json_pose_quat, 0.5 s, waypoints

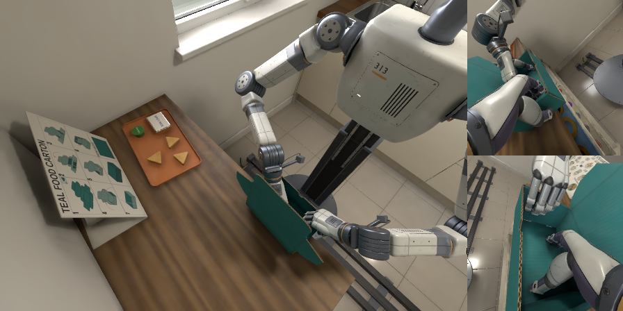R 421 -32 895, -2 5 -100, 51 86 3, 96, tips 15 -11 123, 21 106 124, 4 107 125, -13 107 122, -29 105 102. L 387 114 926, 8 -4 -100, 14 99 -3, 26, tips 15 -30 123, 21 -71 125, 4 -71 125, -12 -69 121, -28 -69 110. Base. Camera 777 64 1724, -39 -37 -84, -74 68 4
{"right": {"position": [0.421, -0.032, 0.895], "rotation": [0.018, -0.264, -0.964, -0.021], "gripper": 0.096, "thumb": [0.015, -0.011, 0.123], "index": [0.021, 0.106, 0.124], "middle": [0.004, 0.107, 0.125], "ring": [-0.013, 0.107, 0.122], "little": [-0.029, 0.105, 0.102]}, "left": {"position": [0.387, 0.114, 0.926], "rotation": [0.043, 0.068, 0.997, -0.017], "gripper": 0.026, "thumb": [0.015, -0.030, 0.123], "index": [0.021, -0.071, 0.125], "middle": [0.004, -0.071, 0.125], "ring": [-0.012, -0.069, 0.121], "little": [-0.028, -0.069, 0.110]}, "base": [0.000, 0.000, 0.000]}

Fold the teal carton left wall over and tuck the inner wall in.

{"right": {"position": [0.421, -0.034, 0.887], "rotation": [0.024, -0.264, -0.964, -0.013], "gripper": 0.087, "thumb": [0.016, -0.007, 0.124], "middle": [0.004, 0.104, 0.126], "ring": [-0.012, 0.107, 0.122], "little": [-0.028, 0.104, 0.102]}, "left": {"position": [0.392, 0.116, 0.926], "rotation": [0.057, 0.089, 0.991, -0.084], "gripper": 0.004, "thumb": [0.016, -0.039, 0.121], "index": [0.021, -0.062, 0.124], "middle": [0.004, -0.067, 0.125], "ring": [-0.012, -0.068, 0.121], "little": [-0.028, -0.066, 0.110]}}
